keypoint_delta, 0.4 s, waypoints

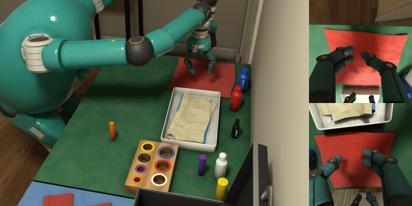R 163 764 1190, 0 100 -1, -97 0 24, 44, tips 0 -49 146, 12 12 147, -12 12 146. L 206 771 1348, -1 100 0, 97 1 -24, 15, tips 0 9 145, 12 -22 147, -12 -23 147. Base. Camera 847, 0 62 79, 100 0 0

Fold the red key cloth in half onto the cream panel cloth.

R500500500505500499496500501t500499500i500500500m500500500 L500500500506500498494500501t500517502i500508501m500509500
